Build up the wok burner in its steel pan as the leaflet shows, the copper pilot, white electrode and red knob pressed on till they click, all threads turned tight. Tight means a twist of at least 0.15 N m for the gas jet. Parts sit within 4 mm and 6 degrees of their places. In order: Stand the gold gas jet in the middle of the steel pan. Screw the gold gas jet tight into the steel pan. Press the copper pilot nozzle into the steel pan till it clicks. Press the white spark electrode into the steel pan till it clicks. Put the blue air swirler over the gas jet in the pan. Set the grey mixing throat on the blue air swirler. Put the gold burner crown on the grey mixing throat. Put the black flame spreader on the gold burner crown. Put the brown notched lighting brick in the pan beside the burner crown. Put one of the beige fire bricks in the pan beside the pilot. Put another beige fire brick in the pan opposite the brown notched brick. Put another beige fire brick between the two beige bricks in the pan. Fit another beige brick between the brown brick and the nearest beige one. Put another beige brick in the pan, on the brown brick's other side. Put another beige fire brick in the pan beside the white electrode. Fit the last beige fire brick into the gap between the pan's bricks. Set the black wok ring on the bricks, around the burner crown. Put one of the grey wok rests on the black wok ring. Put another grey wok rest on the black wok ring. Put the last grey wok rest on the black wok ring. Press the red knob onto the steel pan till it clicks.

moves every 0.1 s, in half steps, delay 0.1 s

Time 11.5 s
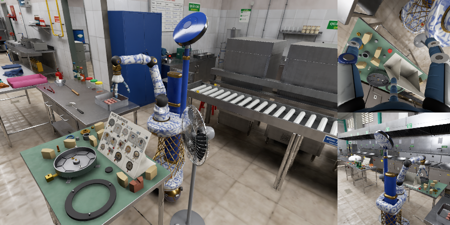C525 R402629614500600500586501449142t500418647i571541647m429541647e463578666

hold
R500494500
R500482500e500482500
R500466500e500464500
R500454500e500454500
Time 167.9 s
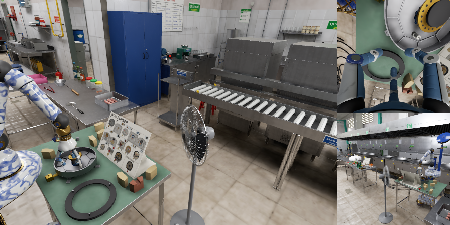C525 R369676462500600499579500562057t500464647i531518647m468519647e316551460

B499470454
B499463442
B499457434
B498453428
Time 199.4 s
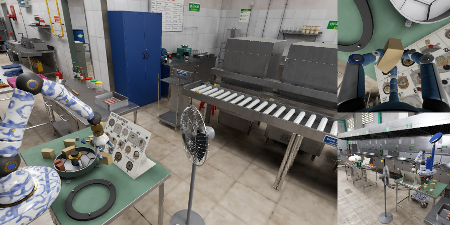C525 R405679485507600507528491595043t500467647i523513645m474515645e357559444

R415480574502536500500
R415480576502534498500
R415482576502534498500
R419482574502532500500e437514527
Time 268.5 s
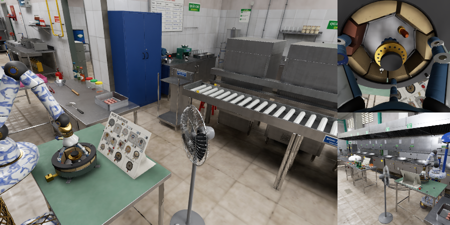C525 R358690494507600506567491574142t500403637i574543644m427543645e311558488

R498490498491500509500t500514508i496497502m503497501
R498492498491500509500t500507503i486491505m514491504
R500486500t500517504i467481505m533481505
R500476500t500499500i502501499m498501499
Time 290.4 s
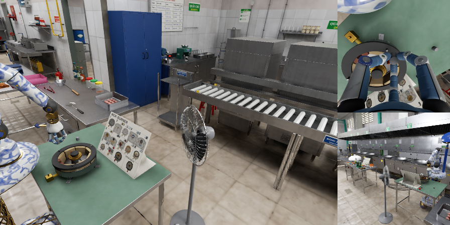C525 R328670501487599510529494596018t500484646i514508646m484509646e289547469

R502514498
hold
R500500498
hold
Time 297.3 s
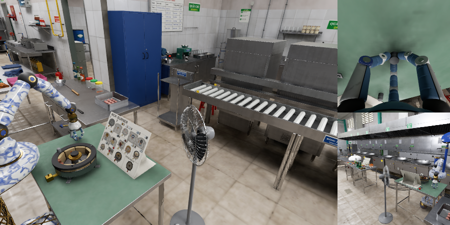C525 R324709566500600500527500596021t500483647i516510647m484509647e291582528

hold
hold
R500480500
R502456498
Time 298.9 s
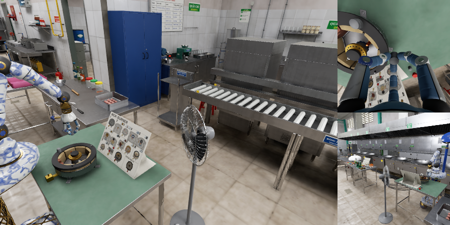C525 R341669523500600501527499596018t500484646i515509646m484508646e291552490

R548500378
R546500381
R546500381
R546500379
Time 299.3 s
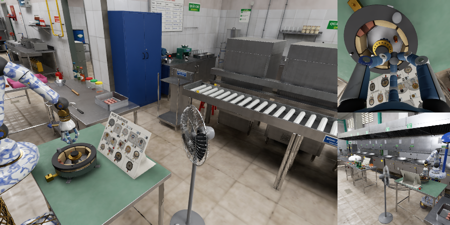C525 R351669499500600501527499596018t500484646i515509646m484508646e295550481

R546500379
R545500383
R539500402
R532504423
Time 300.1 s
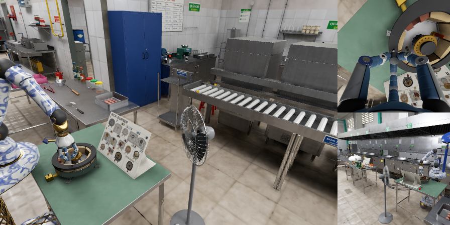C525 R364672466500600500527500596018t500484646i515509646m484508646e307552476

R500500500
hold
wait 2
R502516500498500498500
R506532499
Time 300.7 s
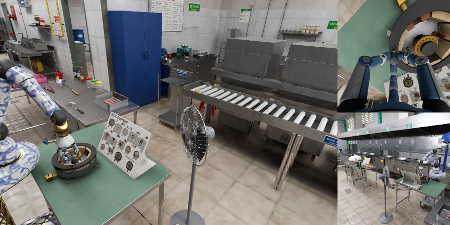C525 R364673466500600500527500596018t500484646i515509646m484508646e307553477

R506534499498500500500
R502528500
R502520502
R504512501
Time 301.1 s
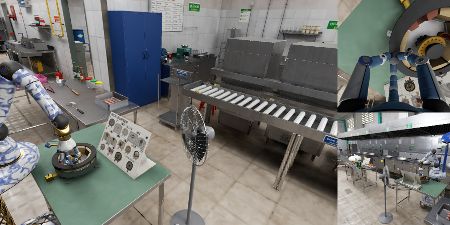C525 R365679466500600499527501596018t500484646i515509646m484508646e313555479

R506506501
R504506501
R500508500
R498508498
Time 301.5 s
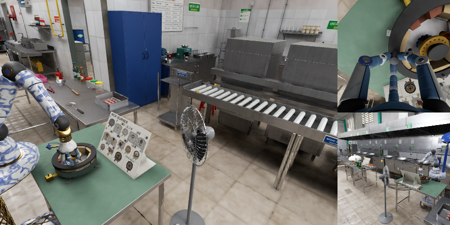C525 R366682466500600499527501596018t500484646i515509646m484508646e315557480

R498510498
R500514500
R500510500
hold
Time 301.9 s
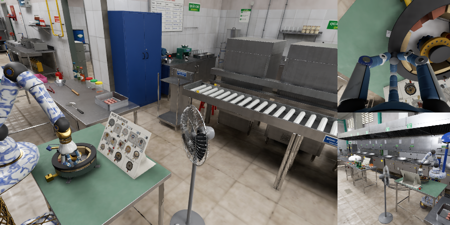C525 R366684466500600499527501596018t500484646i515509646m484508646e317558481

hold
Rt500508497i491494496m510495496
R500500500t500503499i497498499m503498499
Rt500499500i501500500m499500500
R500500500t500499500i501501500m499500500
Rt500498500i501501500m499501500
Rt500498500i502501500m498501500
Rt500496499i503502499m497502499
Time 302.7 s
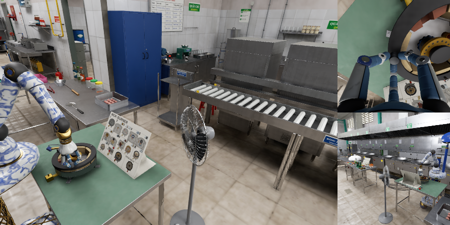C525 R366684466500600499527501596023t500482647i517510646m483510647e317558481

hold
Rt500497500i502501500m498501500
R500490500t500498501i501500501m499501501
R500470502e476488503
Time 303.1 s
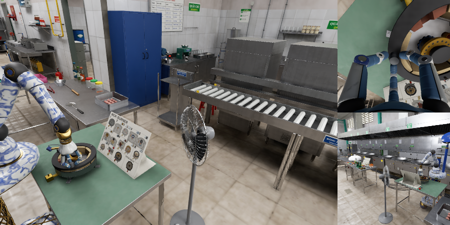C525 R366684466500600499527501596029t500478646i520512646m480511646e317558481

R498456516t500499500
R497452541
R497460569498500498500t500496500i503502500m497502500
R498480601
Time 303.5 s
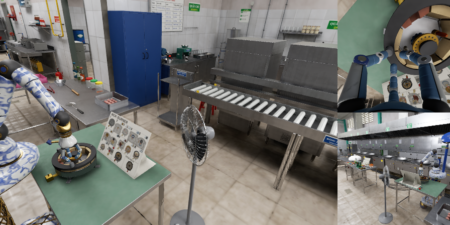C525 R365675472501600499527501596031t500476646i520512646m480512647e310554481

R496494622
R496500632500500498500
R497500630
R499500629e488522558
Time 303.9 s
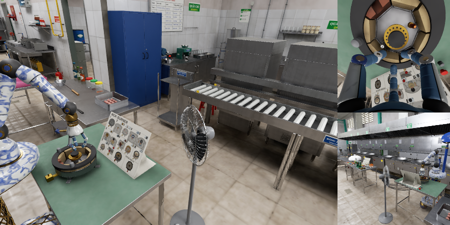C525 R364674497502600497527502596038t500473647i523514647m477513647e304555489

R504500631502500498500e490528562
R506500630e492532562
R510500630
R516500629502498498500
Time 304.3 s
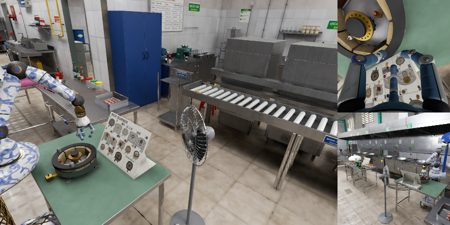C525 R365674524503600496527503596038t500473647i523514647m477513647e302561502

R521500628
R529500625501500496500
R540500616
R547500596
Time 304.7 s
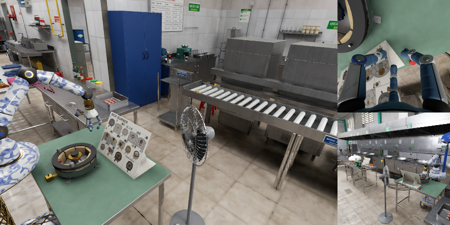C525 R369674551505600496527503596038t500473647i523514647m477513647e304571515

R548512572502500498500
R542534545e532560530
R532562524e528554525
R521590509e525554523
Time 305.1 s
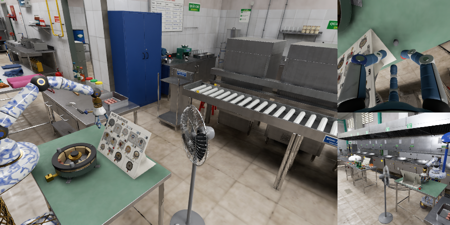C525 R378678565505600495527503596038t500473647i523514647m477513647e311585523

R514594502
R508570499
R504542497
hold
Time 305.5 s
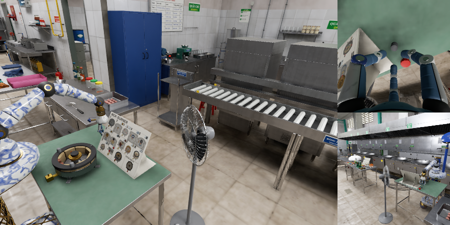C525 R380695566505600496527502596038t500473647i523514647m477513647e316595527

R502504498
hold
hold
hold
R496512499
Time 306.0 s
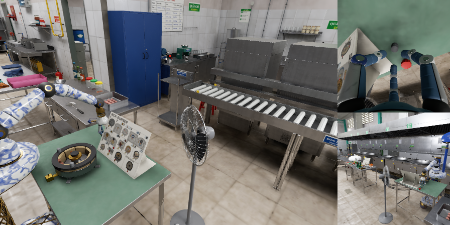C525 R380696566506600496527502596038t500473647i523514647m477513647e316596528

R494526499
R496542499
R500550500
R500544500
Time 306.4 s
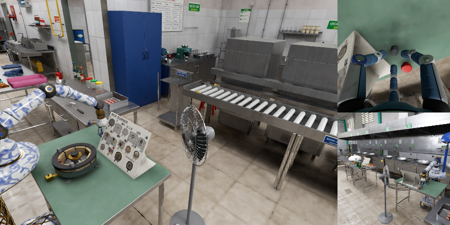C525 R379700566506600496527502596038t500473647i523514647m477513647e317598528

R500530500t500503500i498498500m503499500
R500516498t500505500i496497500m504497500
Rt500505500m504497500
R500502500t500505500i496498500m504497500
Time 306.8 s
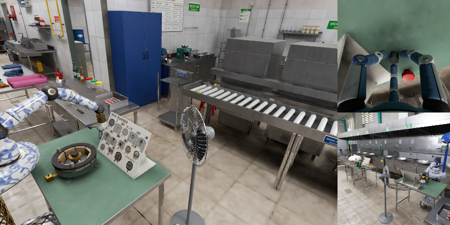C525 R379708565506600496527502596033t500476647i522512647m479513647e318602529

R500500500t500505500i496498500m505498500
Rt500505500i496498500m505498500
Rt500505500i496498500m505497500
Rt500503500i496497500m501499500
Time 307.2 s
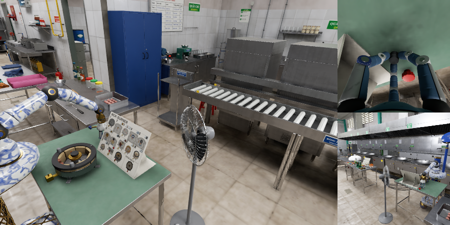C525 R379709565506600496527502596023t500481647i518510647m483510647e318603529

Rt500503498i496498498m504497497
Rt500507496i491495495m510494494
Rt500508496i490495494m511494494
hold
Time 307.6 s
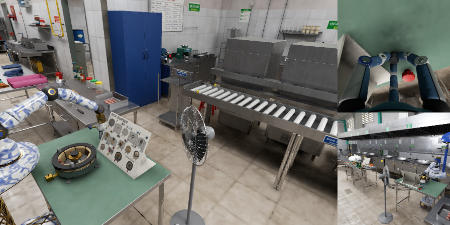C525 R379709565506600496527502596019t500483646i516509646m485509646e318603529

hold
R500480500i491495496
R498458500
R496424501
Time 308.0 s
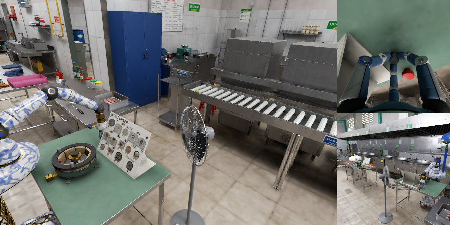C525 R380706565506600497527502596019t500484646i515509646m485509646e318602529

R494398499
R494382497t500509496i489493494m512493494e473440481
R493380493i487493493m513493493
R492380487t500510495i487492493m513492493
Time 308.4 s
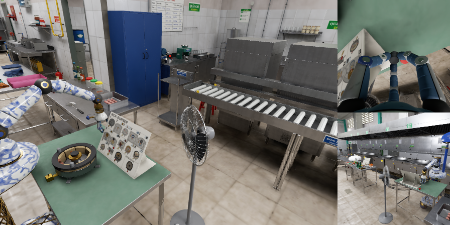C525 R378685565506600497527501596018t500484646i516509646m485509646e314590526

R489386479
R486412468
R480442456
R476470431
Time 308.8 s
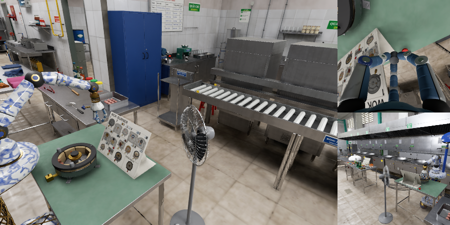C525 R376664560506600497527501596018t500484646i516509646m485509646e308578519

R475488406e468444454
R481498388e475448449
R490500382e485452446
R502500381e495460446
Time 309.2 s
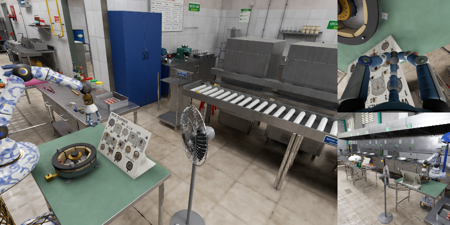C525 R372662540506600497527501596018t500484646i516509646m485509646e302566509

R508500384e501468449
R511500406e505480461
R513504430
R508528456
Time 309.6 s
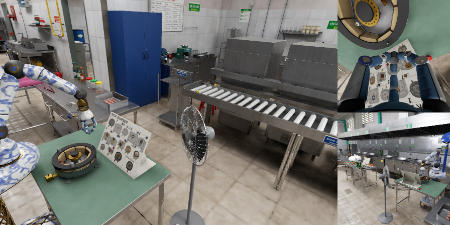C525 R373662518506600497527501596018t500484646i516509646m485509646e302559499

R505550475
R503552490
R501538496
R500520500
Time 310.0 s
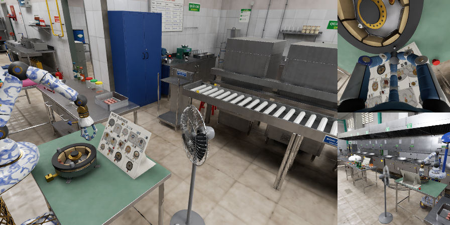C525 R374670514506600496527502596018t500484646i516509646m485509646e306561499

hold
hold
Ri486493493m513493494
hold
hold
